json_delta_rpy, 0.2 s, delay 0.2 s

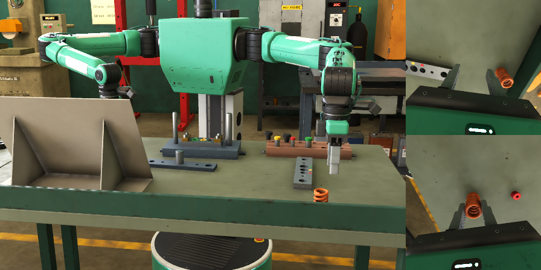R 493 -162 52, 0 0 -100, 96 26 1, 32. L 679 640 94, 0 0 -100, 97 26 0, 55. Base. Camera 1781 804 474, -87 -41 -27, -42 91 -2

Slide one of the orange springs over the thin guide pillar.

{"right": {"position": {"x": -1.5, "y": 14.7, "z": 22.4}, "grip": 0.00}}
